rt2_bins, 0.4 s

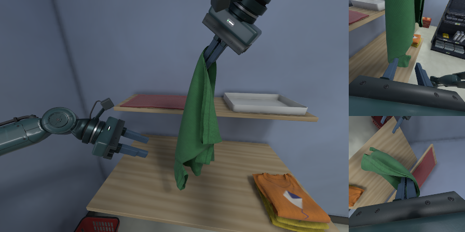R 516 -16 1357, 42 46 -78, 32 73 60, 3. L 435 149 1131, 30 -82 -48, -95 -25 -16, 46. Base. Head 8 24. Camera 121 13 1377, 90 13 -41, 14 -99 0

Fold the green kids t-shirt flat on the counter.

0 128 128 128 128 128 128 251 122 99 143 116 135 116 149 128 128 128 128 128
